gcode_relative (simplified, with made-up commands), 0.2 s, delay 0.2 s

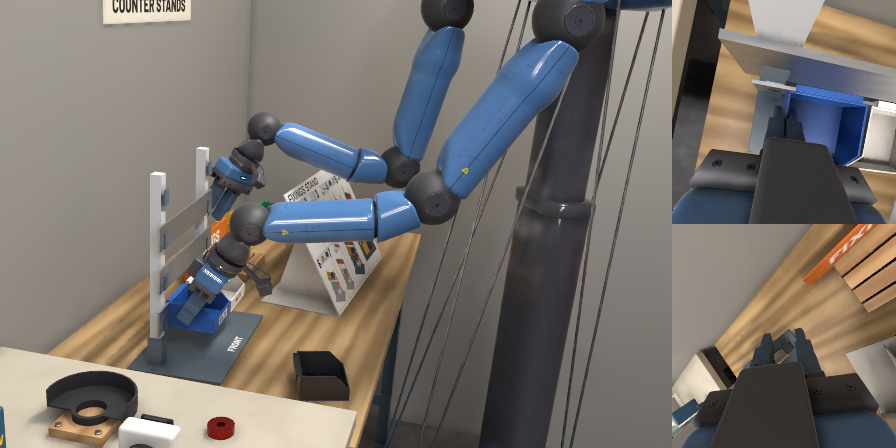R 561 -300 206, 48 -8 -87, -79 -48 -39, 31. L 656 22 109, 45 -25 -86, -46 -89 1, 7. Base. Camera 825 1251 695, -32 -90 -30, -95 32 8

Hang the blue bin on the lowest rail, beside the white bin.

T1 G91 G1 X-20.9 Y-48.4 Z-1.7 A-1.7 B2.8 C1.4 S31.6
T2 G91 G1 X-12.6 Y7.7 Z26.2 A0.0 B0.0 C0.0 S22.3
